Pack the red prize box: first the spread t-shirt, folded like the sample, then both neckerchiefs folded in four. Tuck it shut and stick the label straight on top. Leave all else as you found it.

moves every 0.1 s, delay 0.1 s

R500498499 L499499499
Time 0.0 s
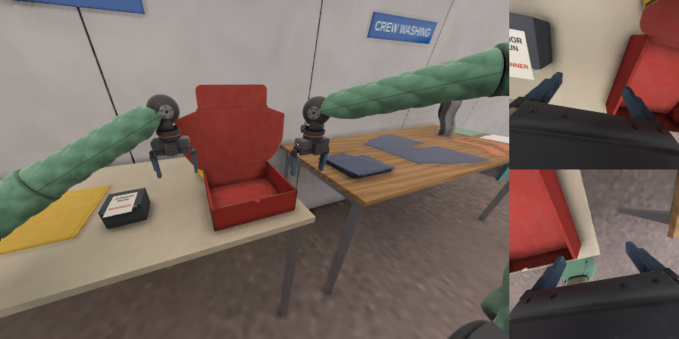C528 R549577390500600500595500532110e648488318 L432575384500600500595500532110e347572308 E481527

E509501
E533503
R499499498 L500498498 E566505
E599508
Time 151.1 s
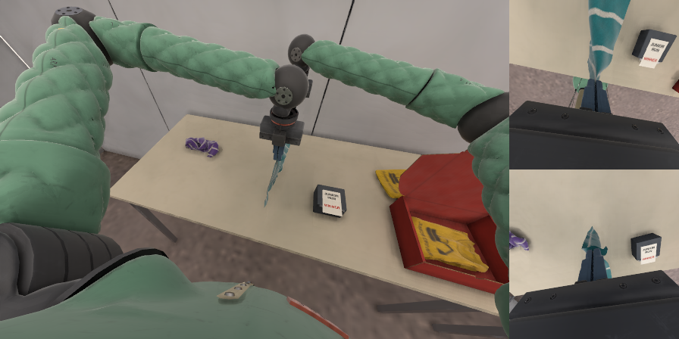C549 R538597411500600500596500471001e632552327 L518597345500600500596500470002e398526375 E517549

hold
hold
hold
hold
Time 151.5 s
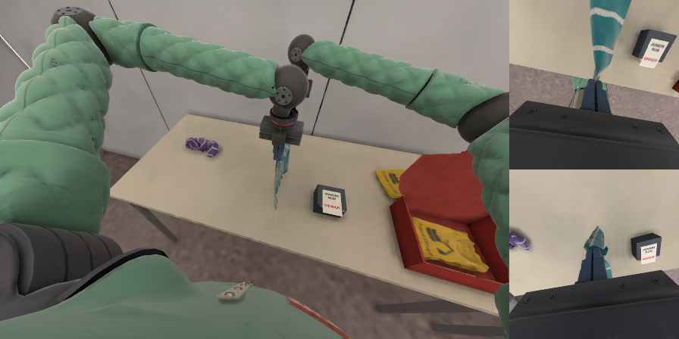C549 R538597411500600500596499471001e633552327 L518597345500600500596500470002e398526375 E517549

hold
hold
hold
hold
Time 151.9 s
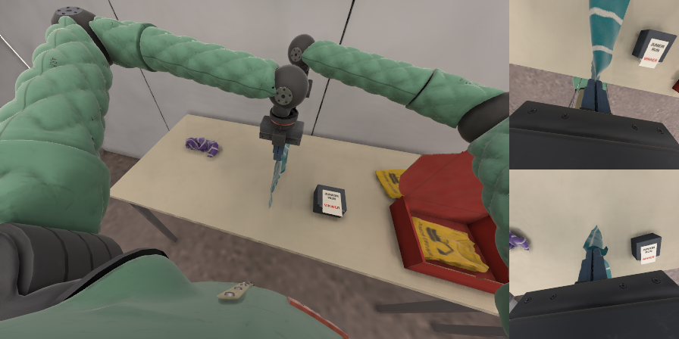C549 R538597411500600500596499471001e633552327 L518597345500600500596500470002e398526375 E517549

hold
hold
hold
hold
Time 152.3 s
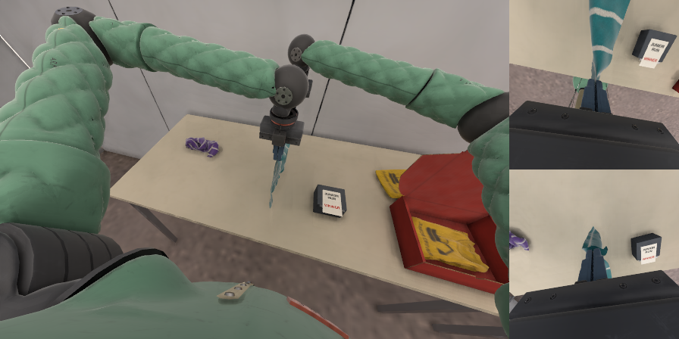C549 R538597411500600500596499471001e633552327 L518597345500600500596500470002e398526375 E517549

hold
hold
hold
hold
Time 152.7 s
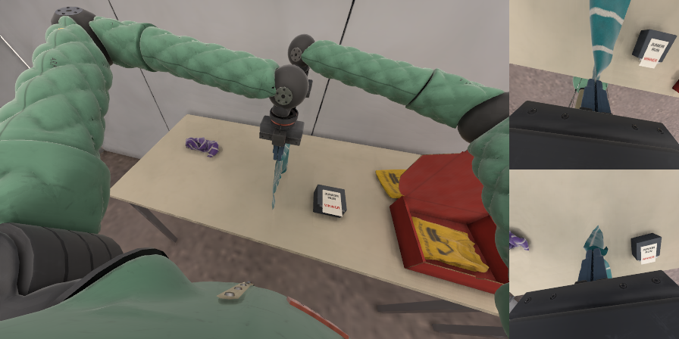C549 R538597411500600500596499471001e633552327 L518597345500600500596500470002e398526375 E517549

hold
hold
hold
hold
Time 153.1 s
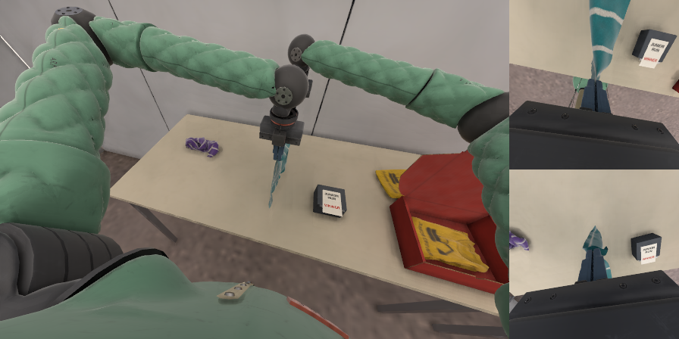C549 R538597411500600500596499471001e633552327 L518597345500600500596500470002e398526375 E517549

hold
hold
hold
hold
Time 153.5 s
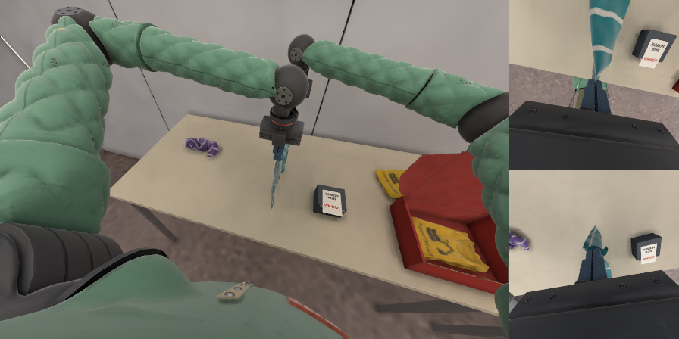C549 R538597411500600500596499471001e633552327 L518597345500600500596500470002e398526375 E517549

hold
hold
hold
hold
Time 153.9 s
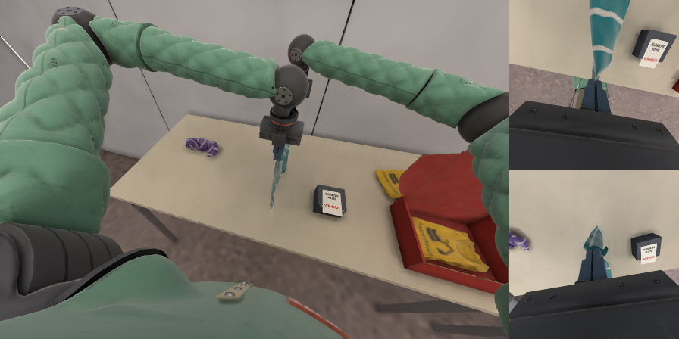C549 R538597411500600500596499471001e633552327 L518597345500600500596500470002e398526375 E517549

hold
hold
hold
hold
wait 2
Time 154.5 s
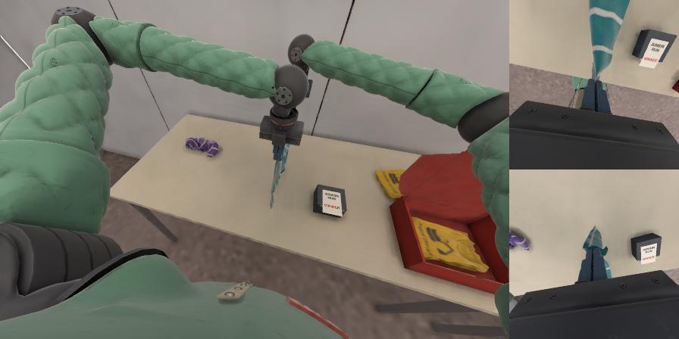C549 R538597411500600500596499471001e633552327 L518597345500600500596500470002e398526375 E517549

hold
hold
hold
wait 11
R500502499e497502504 L500501498
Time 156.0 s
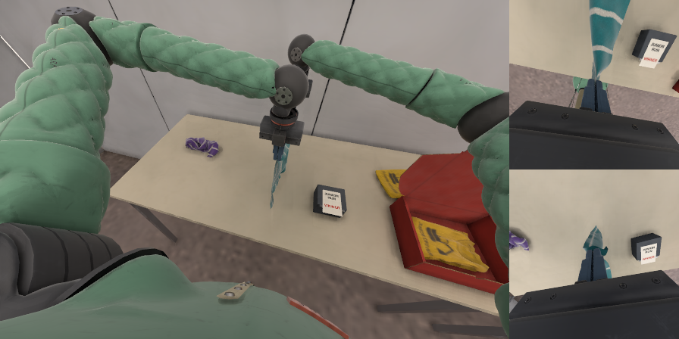C549 R538597411500600500596499471001e633552327 L518597345500600500596500470002e398526375 E517549

R499506500 L499505498
R498510501 L497509497
R498515502 L496512497
R497518503 L495514497
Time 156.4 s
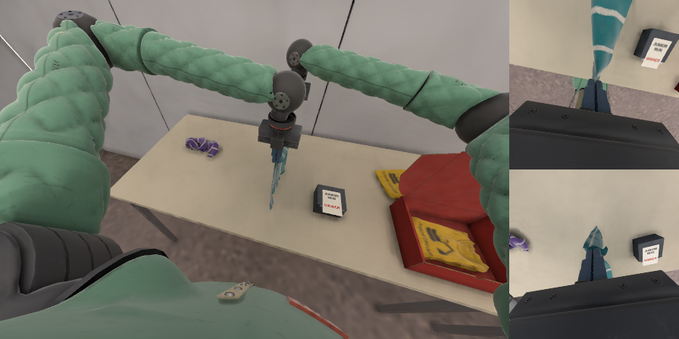C549 R537601411500600499596500471001e632553328 L517601345500600500596500470002e397527375 E517549

R496520503 L495516497
R495519503 L493517497
R493518503 L491516498e490511499
R489517503 L488515500
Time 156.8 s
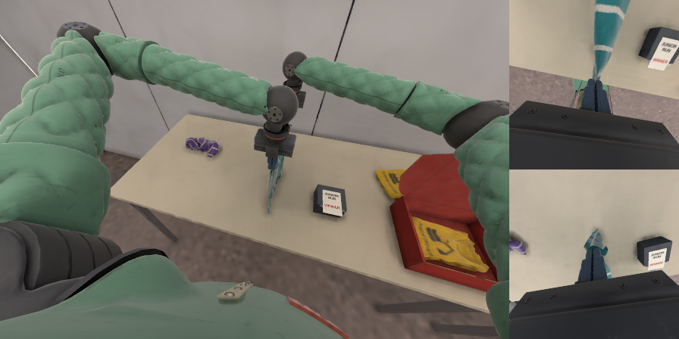C549 R535610414500600499596499471001e630558329 L514608344500600500596500471002e395532375 E517549

R486515503 L486514502
R484514504 L484514503
R484513505501500500500e482508509 L484512504
R483513504 L483512504
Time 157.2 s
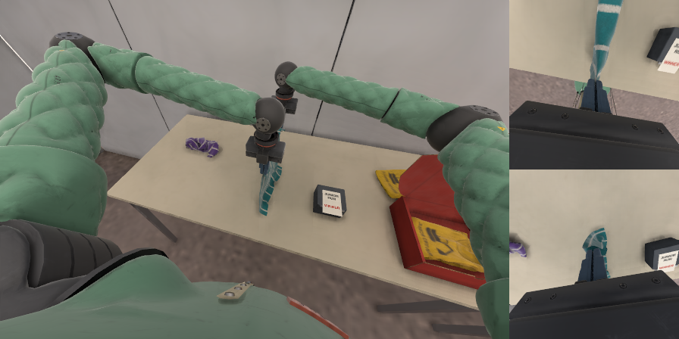C549 R528618416500600499596499471001e624562332 L507615346500600500596500470002e388537373 E517549

R484512503 L483513503
R483512503 L483513503
R483513504 L484513504
R483513504 L484513504e481509491
